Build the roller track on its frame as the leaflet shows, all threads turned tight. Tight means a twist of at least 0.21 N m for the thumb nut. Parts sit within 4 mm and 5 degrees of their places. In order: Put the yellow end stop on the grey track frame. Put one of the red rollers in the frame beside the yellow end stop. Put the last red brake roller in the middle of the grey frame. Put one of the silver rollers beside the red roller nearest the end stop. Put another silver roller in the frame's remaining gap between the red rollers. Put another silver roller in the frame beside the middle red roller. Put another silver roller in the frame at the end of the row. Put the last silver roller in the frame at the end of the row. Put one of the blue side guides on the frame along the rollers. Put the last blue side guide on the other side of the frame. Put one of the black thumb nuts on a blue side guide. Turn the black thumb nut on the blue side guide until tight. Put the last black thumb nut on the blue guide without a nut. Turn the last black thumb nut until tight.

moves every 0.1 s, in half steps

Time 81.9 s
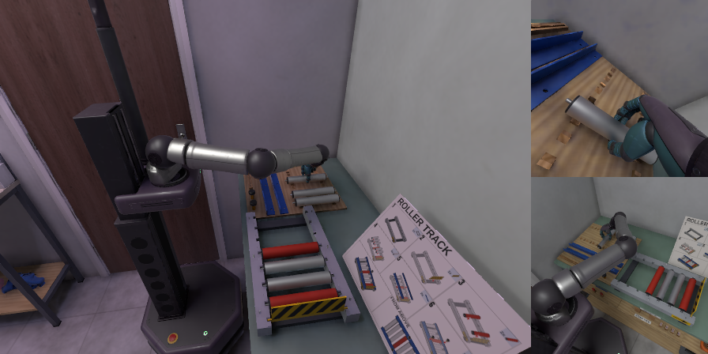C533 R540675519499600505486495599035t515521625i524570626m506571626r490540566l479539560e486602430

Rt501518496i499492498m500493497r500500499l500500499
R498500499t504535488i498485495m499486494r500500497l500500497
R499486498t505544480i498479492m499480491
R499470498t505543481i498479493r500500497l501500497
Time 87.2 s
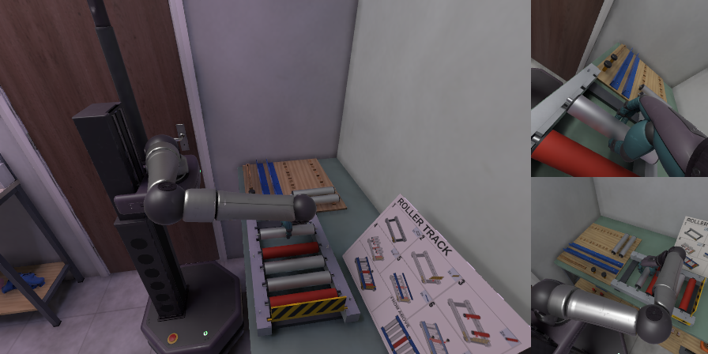C533 R508662414498600503487497599031t515524624i523570625m506570625r490543556l478542551e433591367

R496530501
R498530501
R498528501
R498526501
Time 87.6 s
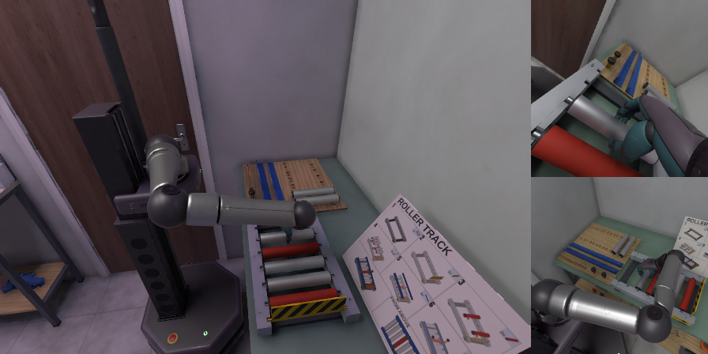C533 R508668414498600503486497599031t515524624i523570625m506570625r490543556l478542551e434593367

hold
R498508501
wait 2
Rt502523493i499488497m500489497
Rt500499500i500499500m500499500
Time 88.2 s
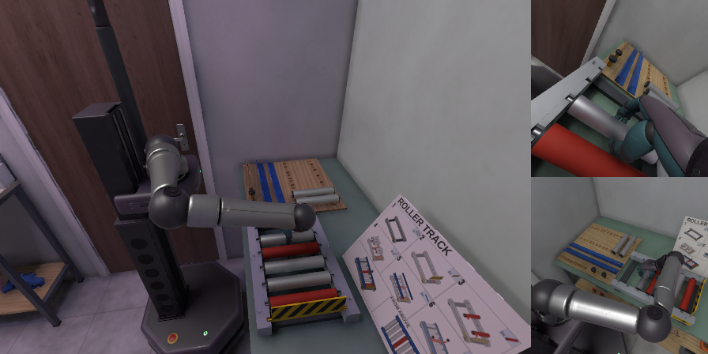C533 R508670414498600503486497599032t515523624i523570625m506571625r490543556l478542551e434594367

Rt500498500i500502500m500502500
Rt500497500i500504500m500504500
Rt500495500i500505500m500505500r500499502l500499501
Rt500496500m500504500r500497503l501497503
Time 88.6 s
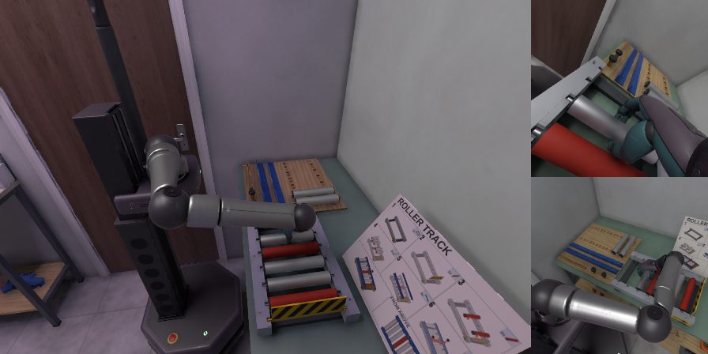C533 R508670414498600503486497599042t515518624i523575626m506575625r490542557l478541551e434594367

Rt500499500i500499500m500499500r500499505l500498504
Rt500501500r500499503l500500505
R498486501r500499506l501499505
R499468502t500501500r500499505l501499504
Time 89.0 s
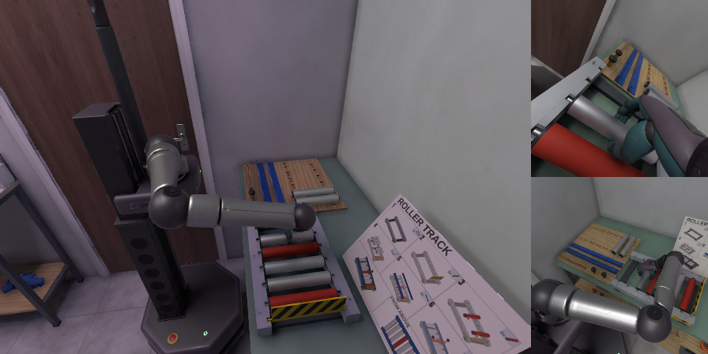C533 R508669414498600503486497599040t515519624i523574626m506574625r490540563l479539558e434594367

R501444510r500500504e498474501
R507420523l500500501e506464505
R521418550t500498500i500503500m500503500e520460513
R536434583e549470525
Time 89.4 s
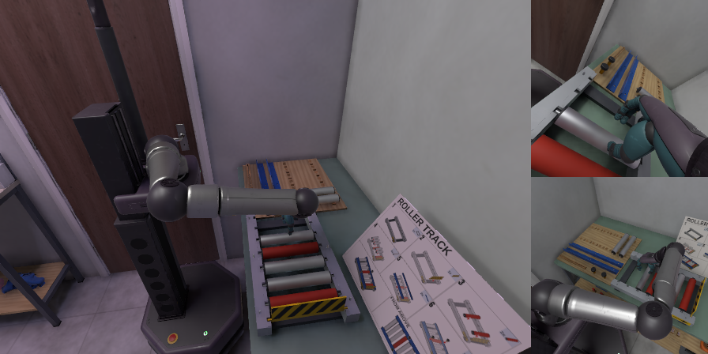C533 R510658418498600503486497599042t515518624i523575626m506575625r490540566l478539559e435589368

R548462609e569482536
R556482623e582494545
R558492629e583498551
R558496629e585504557
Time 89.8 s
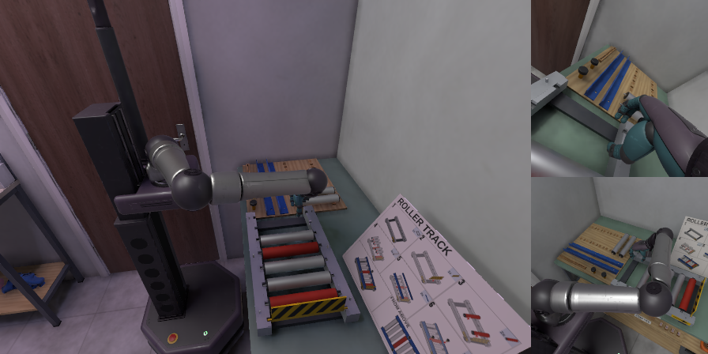C533 R520654438498600503486497599044t515517624i523577626m506577625r490540566l478539559e447587375

R558498629499502498500e585504563
R560500628e584508569
R558500631
R558500631
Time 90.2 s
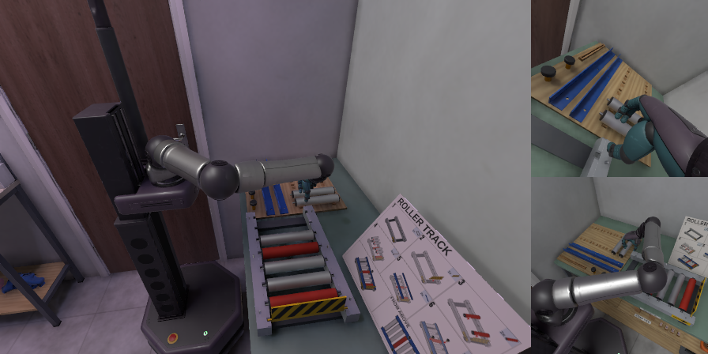C533 R530654459498600502487498599044t515517624i523577626m506577625r490540566l478539559e461587386

R558502629501500498500
R558504629
R556516621e567522597
R551534612e561536597
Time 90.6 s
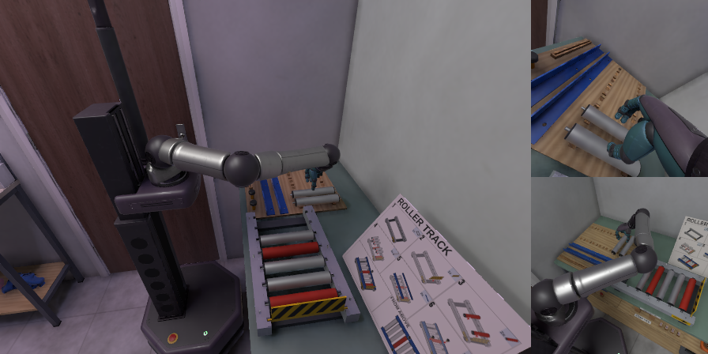C533 R540656480499600503486497599044t515517624i523577626m506577625r490540566l478539559e474589402

R538550587499502498500e548542580
R522558556
R510548526
hold
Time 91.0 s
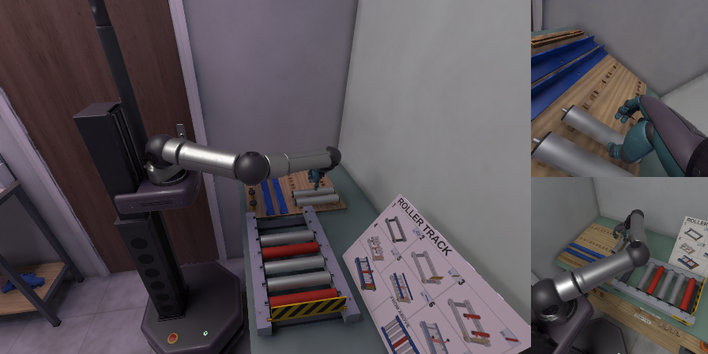C533 R544665490499600502487497599044t515517624i523577626m506577625r490540566l478539559e480595412

R499512502
hold
hold
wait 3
R499498496
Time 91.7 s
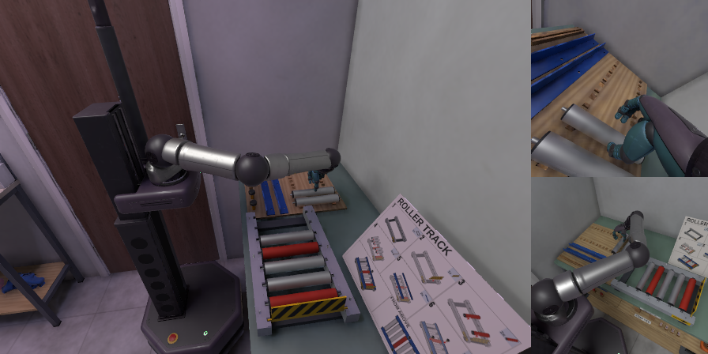C533 R544666490499600503487497599044t515517624i523577626m506577625r490540566l478539559e481596412

hold
hold
hold
hold
R498510499
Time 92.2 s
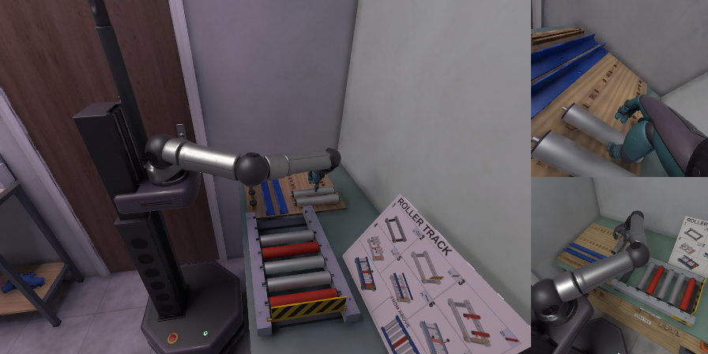C533 R544666489499600503487497599044t515517624i523577626m506577625r490540566l478539559e480596412

R496522501502498499500
R496538501
R496544501t500505500i500495500m500495500
R498542499
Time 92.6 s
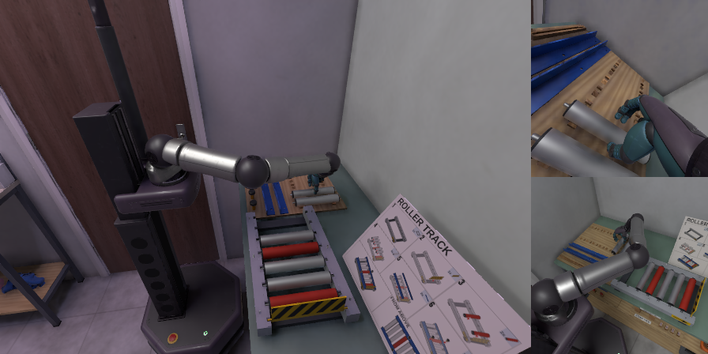C533 R544670489500600503487497599044t515518624i523576626m506576625r490540566l478539559e481599413

R498532499t500505500i500495500m500495500
R498520499t500504500i500495500m500495500
Rt500499500i500499500m500499500
Rt502516496i499492498m500493497r500500499l501500499
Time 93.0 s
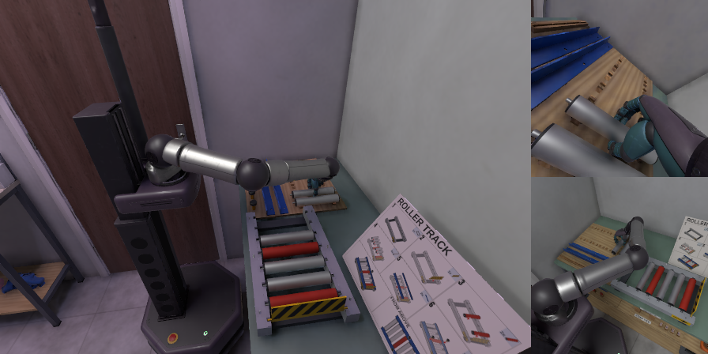C533 R544675489499600503486496599035t515520625i523571626m506571626r490540566l478539559e481602413

R498498501t504534489i499485496m499486495r500500497l501500497
R498486501t505544481i498479493m499481492
R498470501m499481492r500500497l501500497
R498446501t505543481i497477492m499479491r500500497
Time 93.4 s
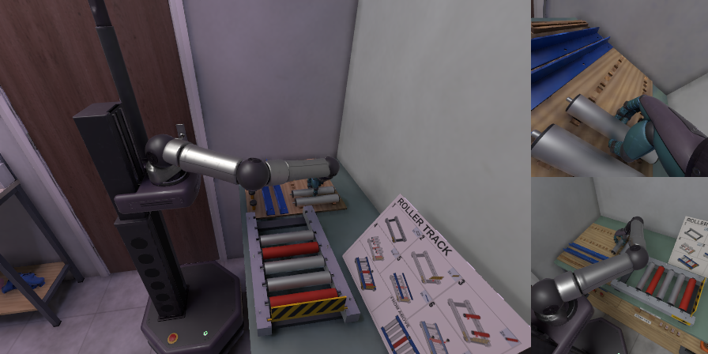C533 R544675489499600503486497599031t515524624i524570625m506570625r490540563l479539556e481601413

R498432501l500501498e498468494
R498432501r500500497l500500498e496470493
R498442499
R498460499r500501497l500501498
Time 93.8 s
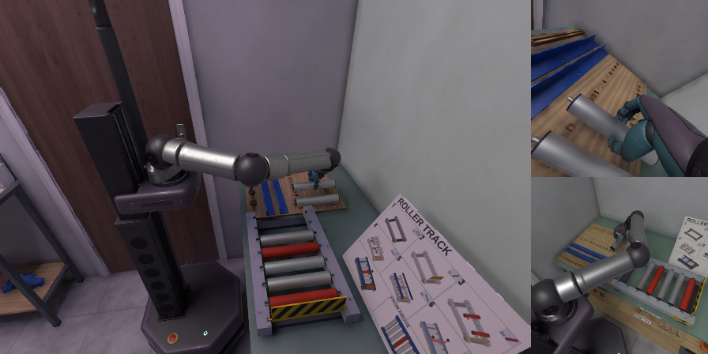C533 R544664489500600503487497599031t515524624i522570625m505570625r490540559l479539554e480596412

hold
R498490501
Rr499501499l500501499
hold
